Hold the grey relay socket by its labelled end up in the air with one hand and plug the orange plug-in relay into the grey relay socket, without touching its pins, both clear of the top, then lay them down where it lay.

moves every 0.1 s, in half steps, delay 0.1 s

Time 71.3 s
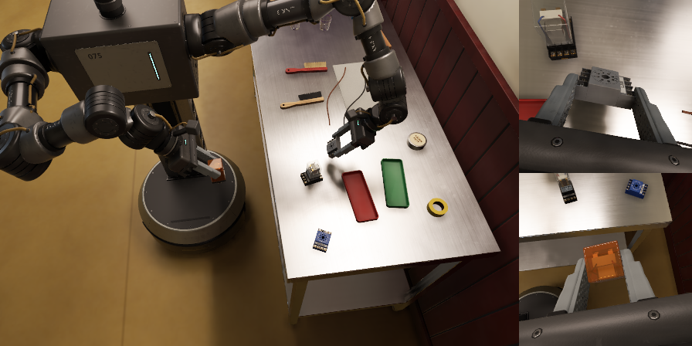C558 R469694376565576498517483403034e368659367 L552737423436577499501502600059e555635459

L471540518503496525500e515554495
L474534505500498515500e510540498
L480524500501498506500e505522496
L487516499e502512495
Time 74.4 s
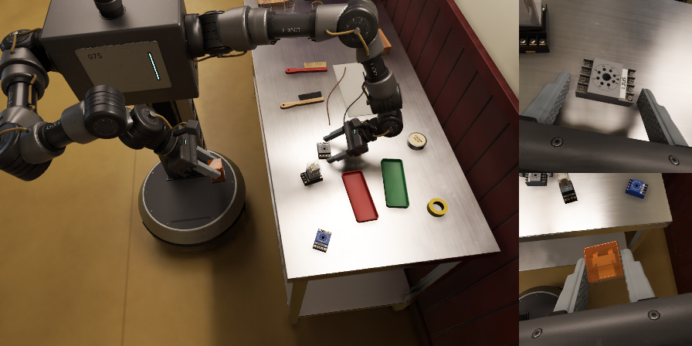C558 R469694376565576498517483403034e368659367 L548751428421561498497500600075e559652456

L498470501501498497500
L498452501503486497500
R498498501 L497444503505470496500e492444556
L494450507505454496500e490444575
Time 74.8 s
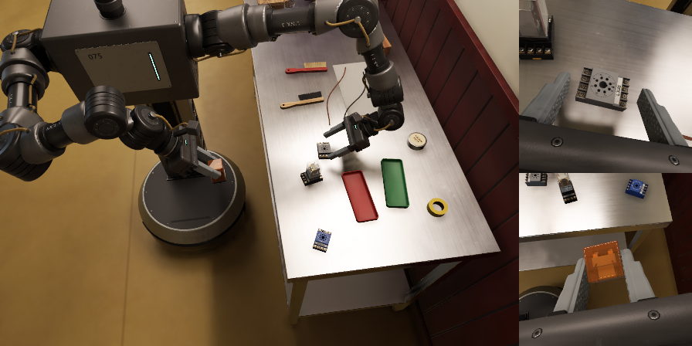C558 R469694375565576498517484403034e368659367 L548745428423563494491499600075e558646459

L495460509506442495500e485446579
L495468509508432494500
L496472511509428491490
L498476514509428491500
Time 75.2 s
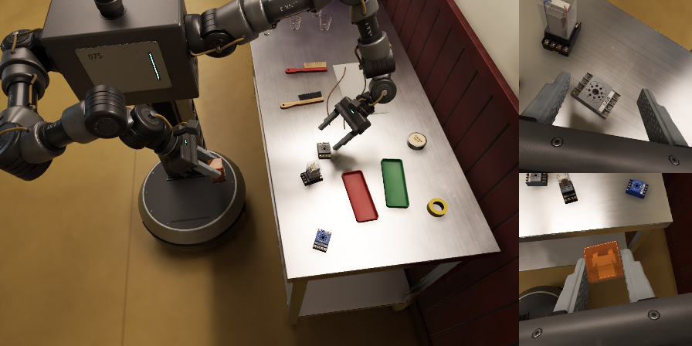C558 R469694376565576498517483403034e368659367 L547737429434568466451496587075e556635475

L498478516509428491500
L498480521509426491500
L499482522511426491500
L498484525509430491500
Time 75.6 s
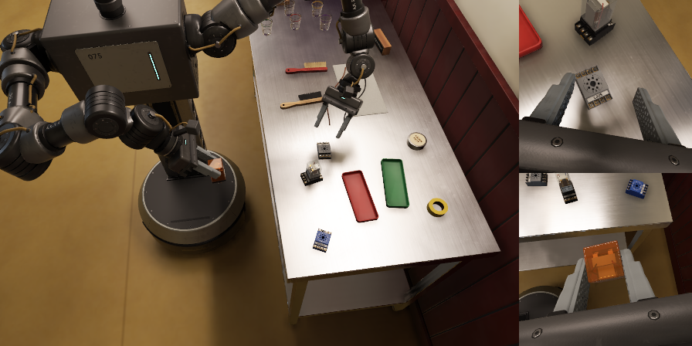C558 R469694376565576498517483403034e368659367 L547733433463574444414495550065e549624488

L496488526509434491500
L496502521507444492500
L499516512506456495500e501500502
L501524502505470496500
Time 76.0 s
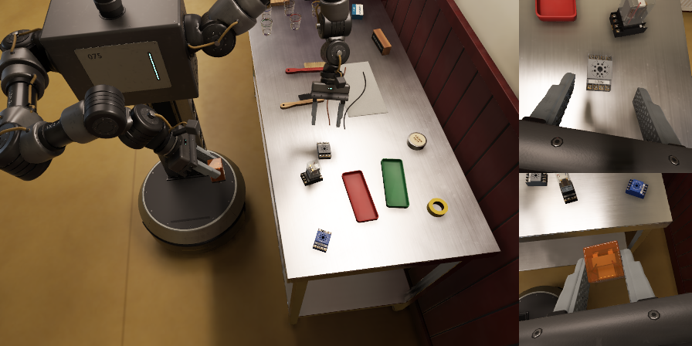C558 R469694376565576498517483403034e368659367 L546731437491578439401498512065e542616495

L503522497504482498500
L502514495
hold
L498500501
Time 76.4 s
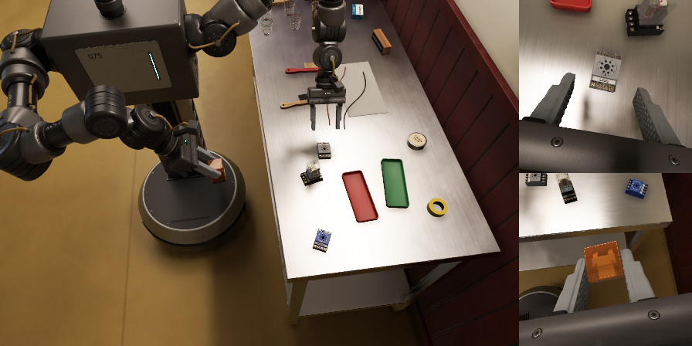C558 R469694376565576498517483403034e368659367 L547735437501580440400499497065e545618494

hold
hold
L500508496499500498494
L499518492
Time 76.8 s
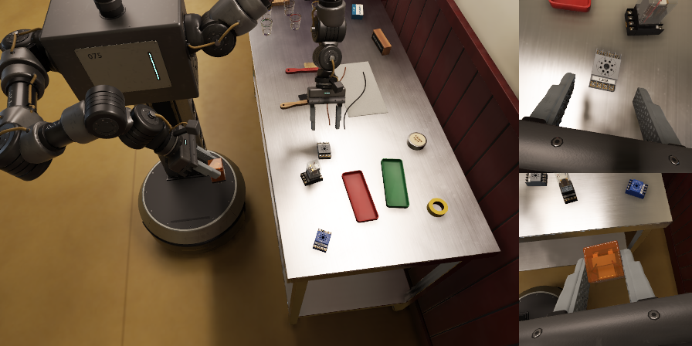C558 R469694376565576498517483403034e368659367 L546735437501580440400500498065e545619494

L499534487
L499544483
L499550478
L500546480
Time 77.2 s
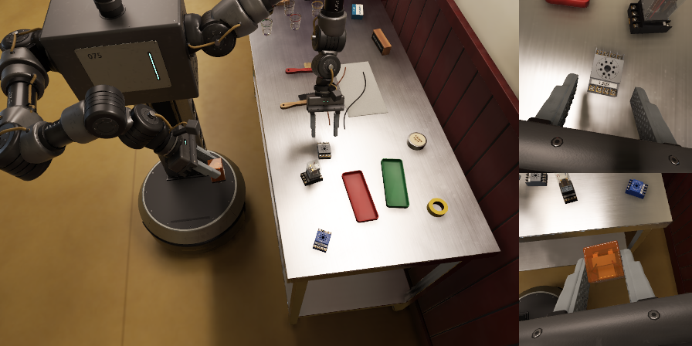C558 R469694376565576498517483403034e368659367 L546743434502580440400500498059e549625493

L499540483
L499530487
L499520492
L500512496
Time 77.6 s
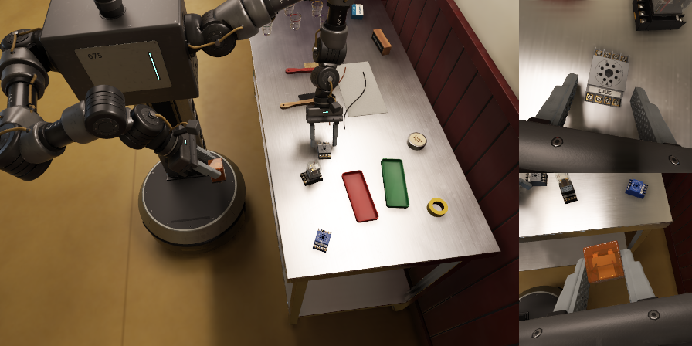C558 R469694376565576498517483403034e368659367 L546750431502580440400500498059e554635491

L501506497
L499502498
hold
L498498501500500500460
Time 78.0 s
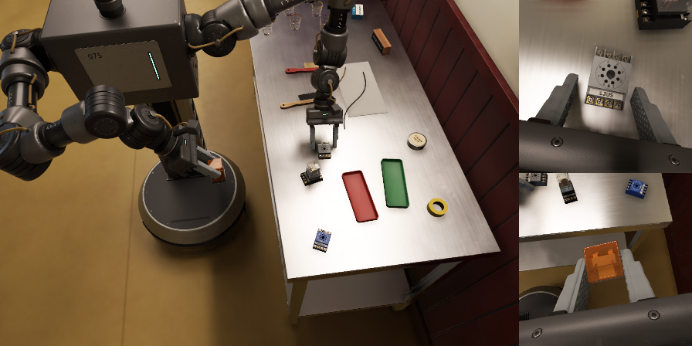C558 R469694376565576498517483403034e368659367 L546752430502580440400500497059e554637490

L500498500500500500460
L500500500500500500460
L500500500500500500460
hold
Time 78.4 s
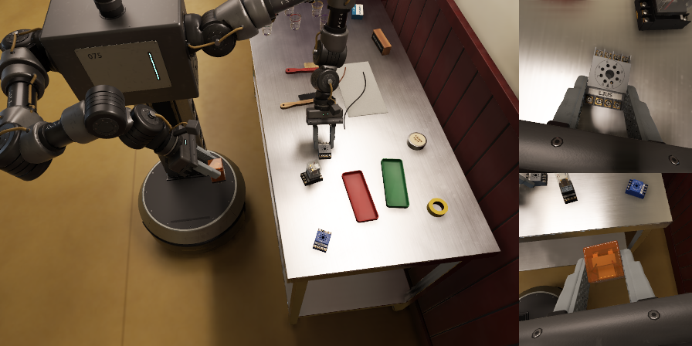C558 R469694376565576498517483403034e368659367 L546751430502580440400500497039e554636490

hold
L498484501
L498462501
L497432497500504500500
L492408493499512498500
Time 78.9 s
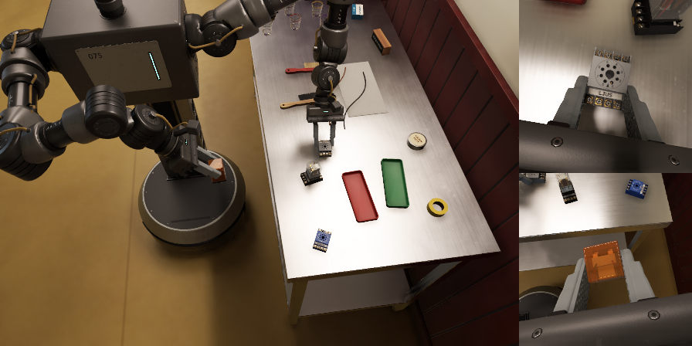C558 R469694376565576498517483403034e368659367 L546747430502580440400500498039e553633491

L478390481498534496500
L464386470497558493500
L453398460496572491500e447420480
L445416452495578494500e461442467
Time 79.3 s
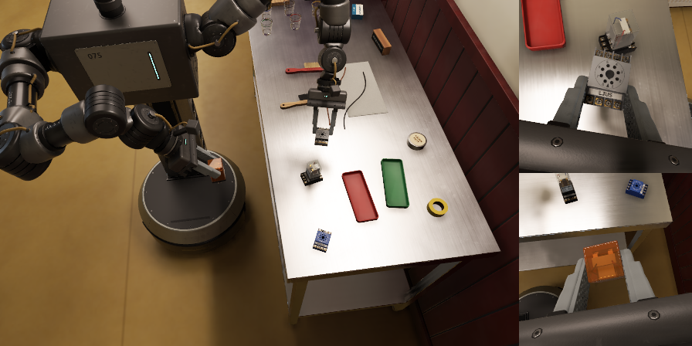C558 R469694376565576498517483403034e368659367 L542728427491579440402503519039e542614492

L439434448495578494500e477462458
L438446445494578492500e486474449
L432458441494578492500e497484440
L426466434495578494500e508500444
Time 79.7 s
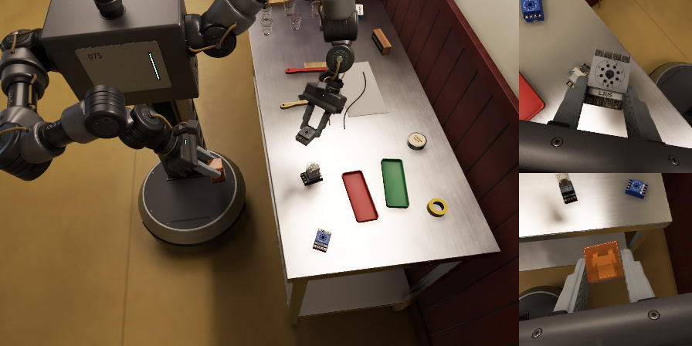C558 R469694376565576498517483403034e368659367 L529712416462579452431511572039e536604484

L419474427495576494500e521518444
L415482420495570494500e519520426
L411492415496550495500e515520412
L407502410497528497500e513526413
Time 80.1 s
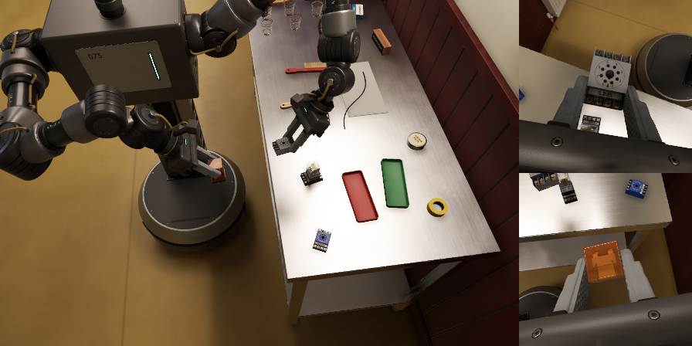C558 R469694376565576498517483403034e368659367 L512708401446580474476515596039e538606470

L404510409
L403518412e502528403
L401520422e496530403
L402520430e498536413
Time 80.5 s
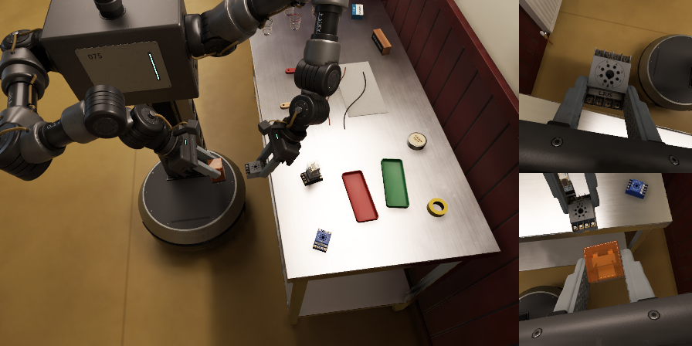C558 R469694376565576498517483403034e368659367 L495710385445581478484516597039e539611451

L413510449e494528433
L426500468e494522452
L444492484e494510472
L462490493e498508486
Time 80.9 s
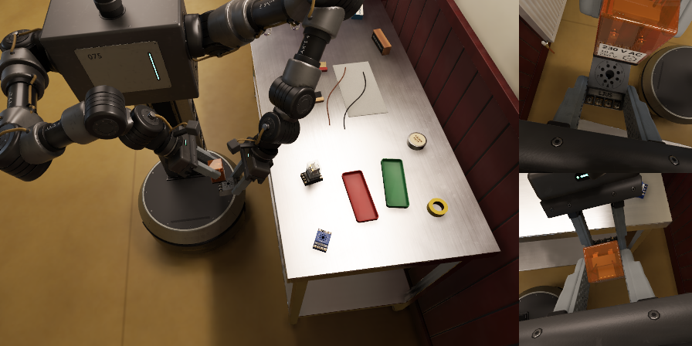C558 R469694376565576498517483403034e368659367 L476713374445580477484516597039e538616436

L481492497e500506496
L494498501e502504499
Le500502500
hold
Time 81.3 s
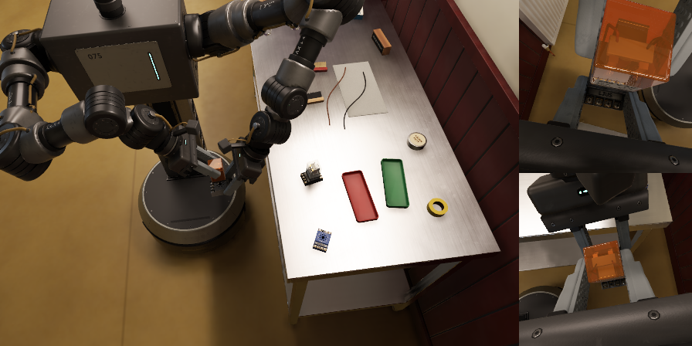C558 R469694376565576498517483403034e368659367 L472712373445580476483517597039e537617434

hold
R498504501
R497510499e495498498
R499516498e488494497
R499516498e490492498
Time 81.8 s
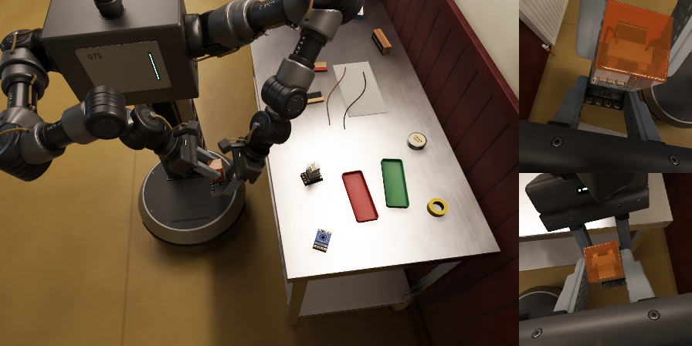C558 R469695376565576498517483403034e367659367 L472712373445580476483517597039e537617434

R499516498
R499512498
R499508498
hold
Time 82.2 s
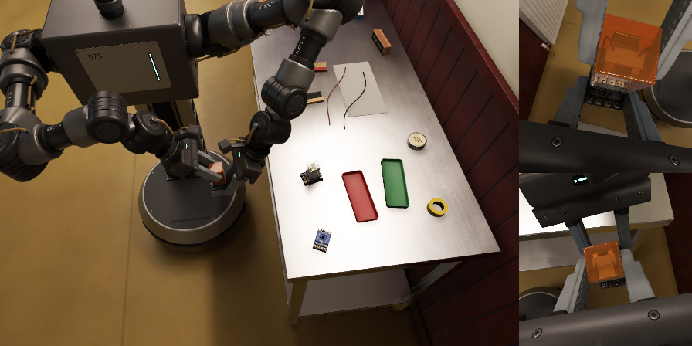C558 R469698375565576498516483403034e366659367 L473712373445580476483517597039e537617434

hold
hold
R499512498
R501520497
R500526496
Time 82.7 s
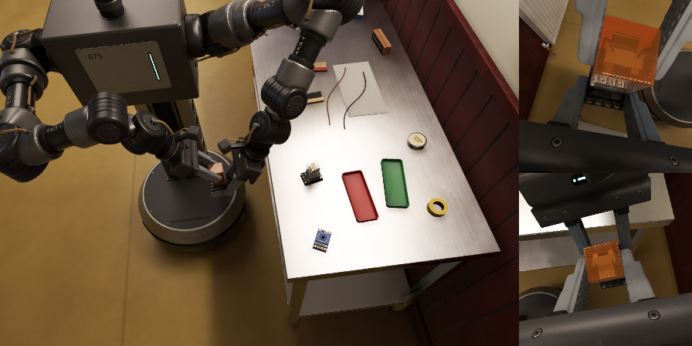C558 R469698375565576498516483403034e366659367 L473712373446581476482517597039e537617434

R502530495
R501526493506500504500
R501522493511500506500
R499520498495500502500
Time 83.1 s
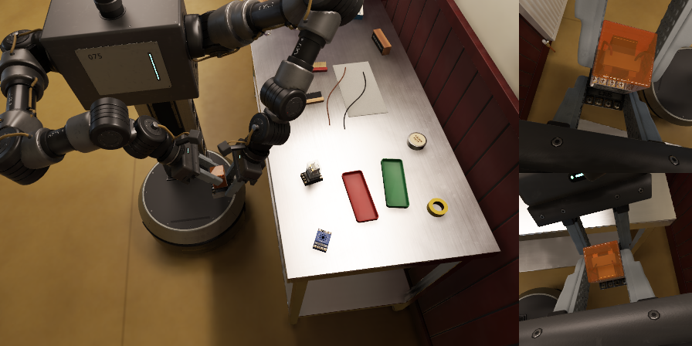C558 R470700375566575500517485403034e365661367 L473714373447582476482517597039e536617433

R500520504478502499500
R500518500492502501500
R501516493514500507500 L495482502
R499518494504500505500
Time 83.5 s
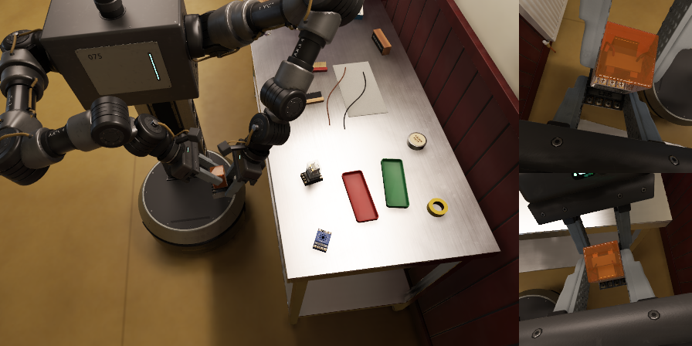C558 R470701375566575496516481403034e365662366 L473714373447581476483517597039e537617433

R500522500485502500500
R500520500495500502500
R500516496514500507500
R501518497504500505500
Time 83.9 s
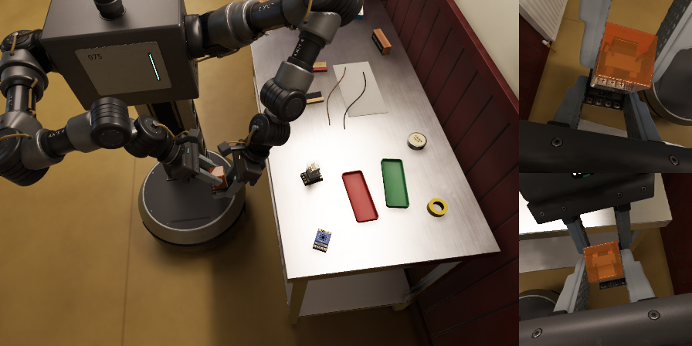C558 R470701375567575497516481403034e365662366 L473714373447582476483517597039e537617433

R501522502484502498500
R499520498495500502500
R499516494514500507500
R500518496504500505500
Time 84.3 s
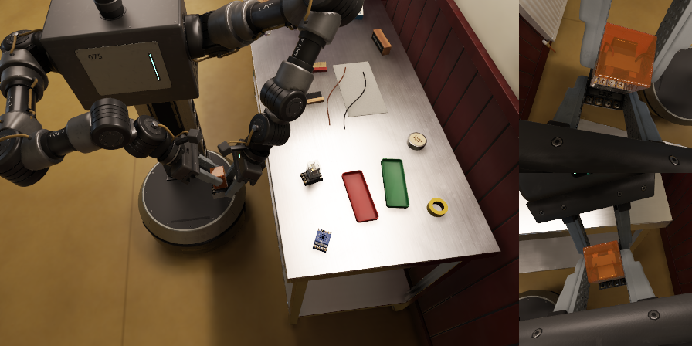C558 R470701375567574497516481403034e365662366 L473714373447582476483517597039e537617433

R501522502484502498500
R500520500494500501500
R499518494516500506500
R500518496504500505500
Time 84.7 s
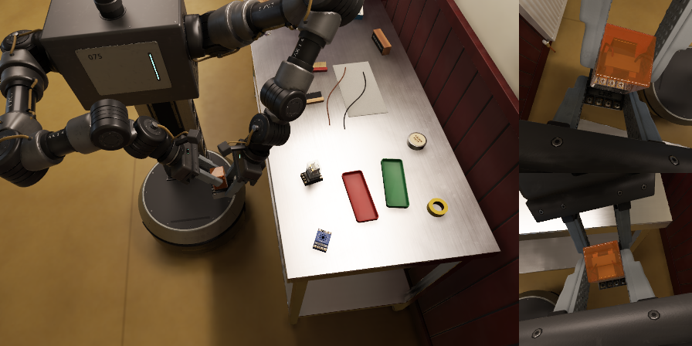C558 R470702375567574496516480403034e364663366 L473714373447582476483517597039e536617433

R499520503485502500500
R500520500494502501500
R502518495515498504500 L495484504498502505500
R500518496503500503500
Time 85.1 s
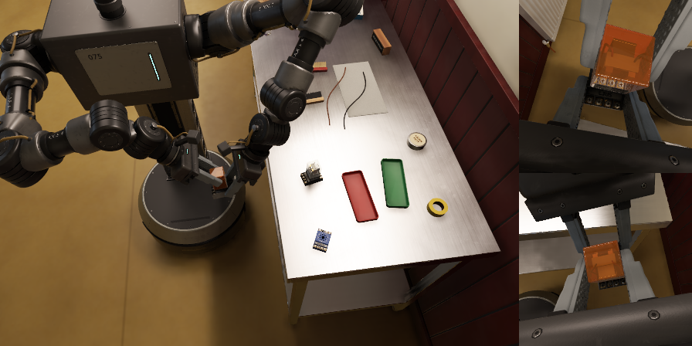C558 R469702375568573497516481403034e364663366 L473714373447582476483517597039e536617433

R498520501485502500500
R498520501487502501500
R499520498502500504500
R500520496506500504500
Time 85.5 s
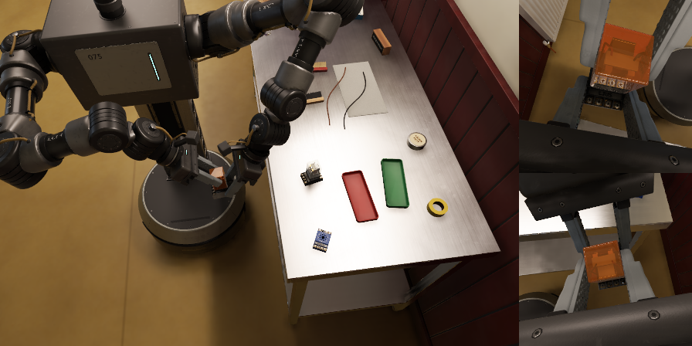C558 R469702375569573496516480403034e363664366 L473714373447581476483517597039e537617433

L495484498
hold
hold
L495482502
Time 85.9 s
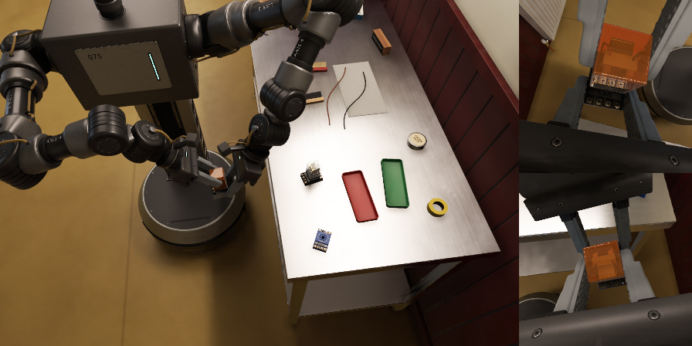C558 R469702374569572499516483403034e363665366 L473714373447582477483516597039e536617432

R500514500
R499508498
R498498501500500504500
R499488503
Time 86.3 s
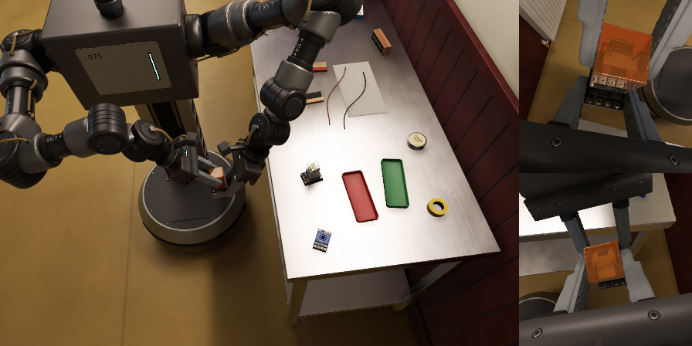C558 R469702374569573499516483403034e363664366 L473714373447582477483516597039e536617433

R498482505
R498482505
R500484504
R499488503
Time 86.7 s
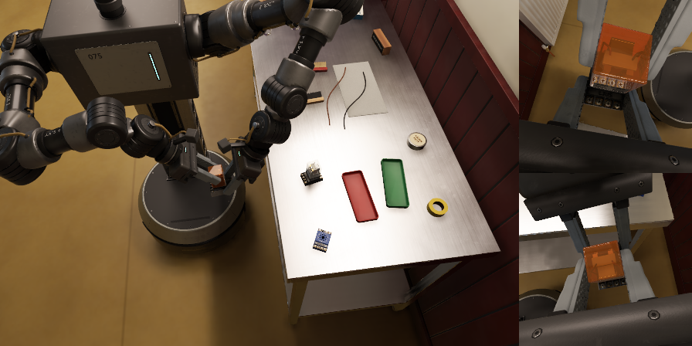C558 R469700375567574498516483403034e364661366 L472711373445580477483517597039e537617434

hold
hold
R499498503
R501504502502498499528
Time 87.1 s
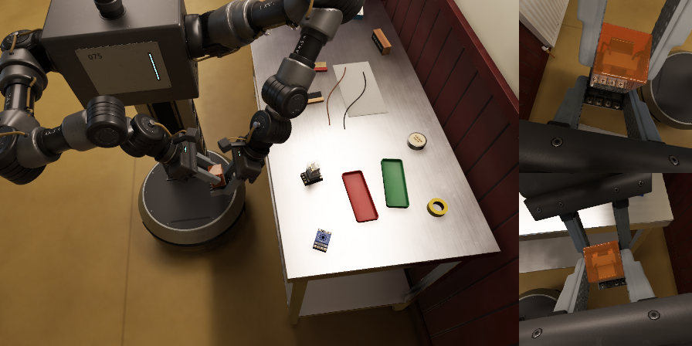C558 R469699375567575498516483403034e364660366 L472711373444580477483517597039e537617435

R501504502
hold
hold
R498500501
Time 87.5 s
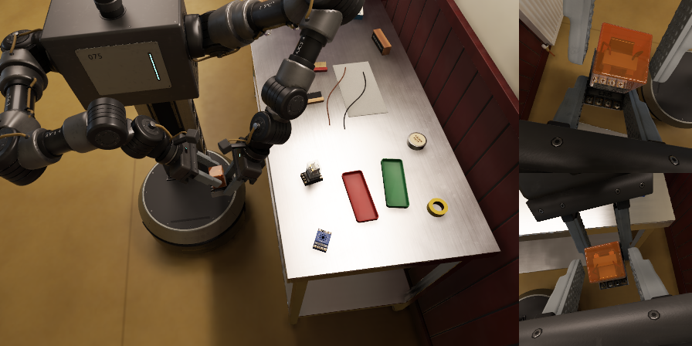C558 R469700375567574499517483403050e364661366 L472712373445580477483517597039e537617434

hold
hold
R493492499
R485482500 L503498501
R470466501 L514498502
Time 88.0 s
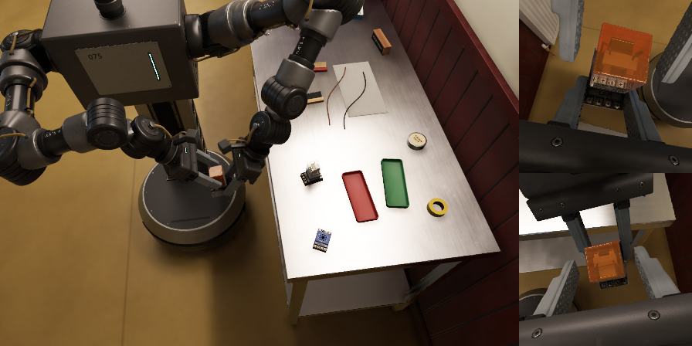C558 R468699375567574499517484403062e364661366 L472712373445580477483517597039e537617434

R459452501 L530496504
R454440501 L557498500
R454436501 L583502493
R461444502500500500500e461446502 L604508488
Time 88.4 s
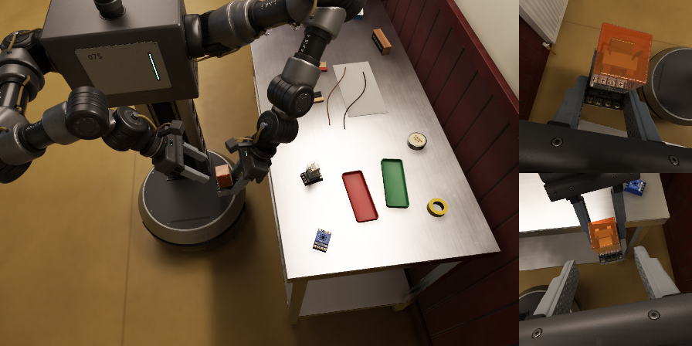C558 R462692375567574499517483403062e357655365 L476711374445580477483517597039e540618438

R470454501e467450504 L616510485
R478466501 L621516487503502501500
R485478500 L621518491504502500500
L621524500508504503500
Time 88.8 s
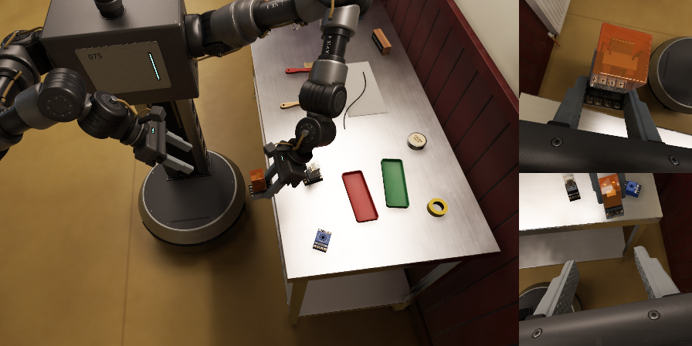C558 R455681375567574499517483403062e351646366 L501713371444580477484516597039e545623444

L619528510511506504500
L618536523511508506500
L611542533511510506500
L598552541513510505500
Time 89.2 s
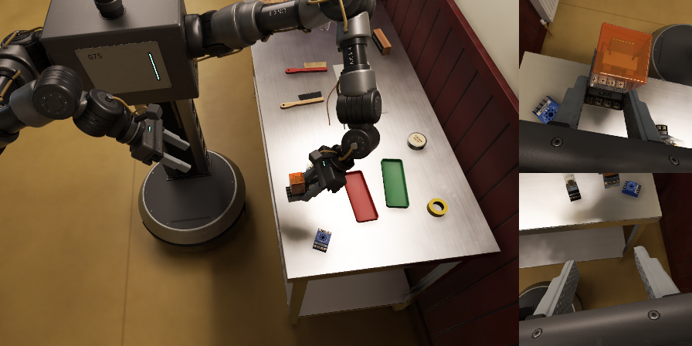C558 R454679375567574499517483403062e350646366 L523718371442580484486510599039e548629442

L581562543511508504500
L558572540508506503500
L540576535505504502500
L521572523504502500500
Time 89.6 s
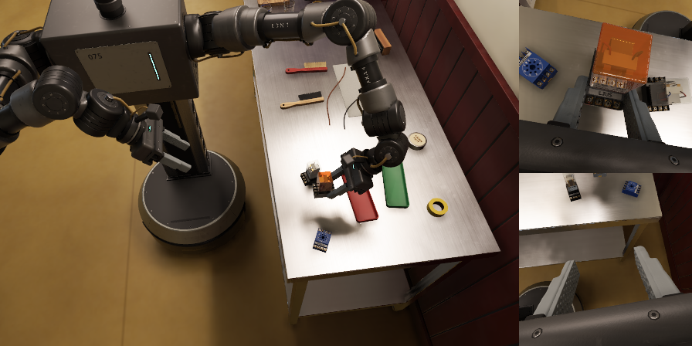C558 R454680375567574499517483403062e350646366 L543731380438578494493502600039e550638436

L510566513
R498498501 L502556505
L501544502
L500530500
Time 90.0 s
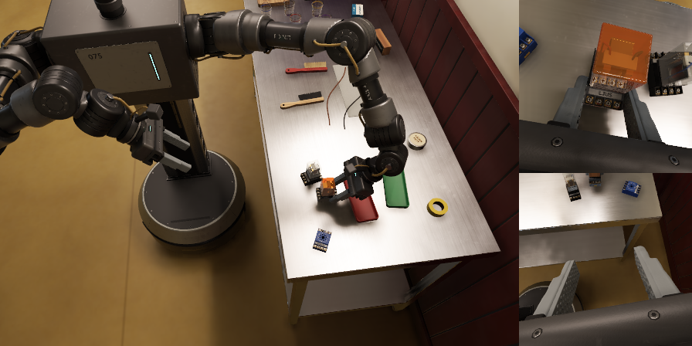C558 R454679375567574499517483403062e350646366 L546745384438578496494500600039e551648433

L498520501
L498510501
hold
hold
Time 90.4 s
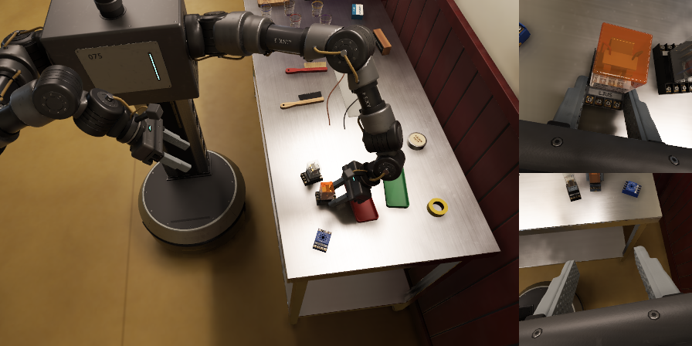C558 R454679375567574499517483403062e350646366 L546750384438578496494500600039e551651432

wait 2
L500500500
L500504500
L500508500
L500510500
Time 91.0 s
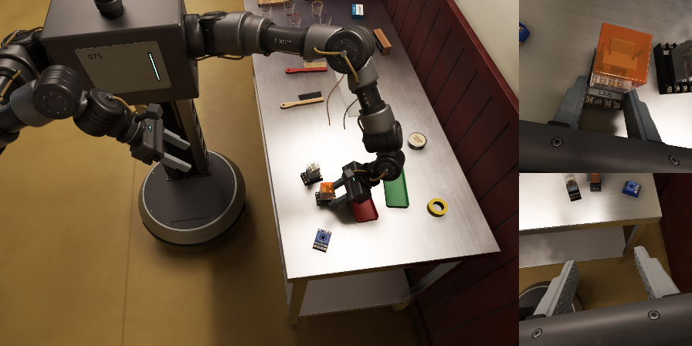C558 R454679375567574499517483403062e350646366 L546750383438578496494500600039e551652432

L500498500
hold
hold
hold
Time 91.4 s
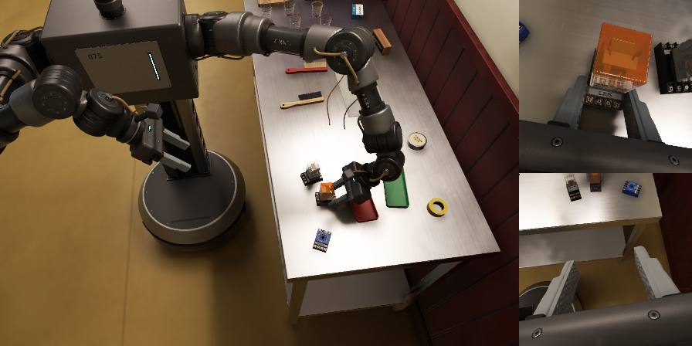C558 R454679375567574499517483403062e350646366 L546751383438578496494500600039e551652432

hold
hold
L498500501500500500521
hold
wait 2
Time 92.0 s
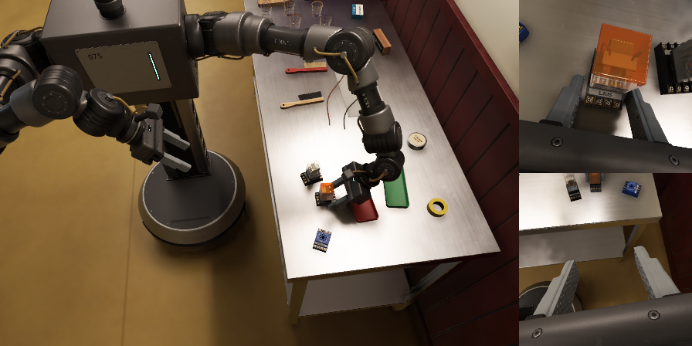C558 R454679375567574499517483403062e350646366 L546751383438578496494500600055e551652432

L500498500
L500490500
L501476502
L504454500
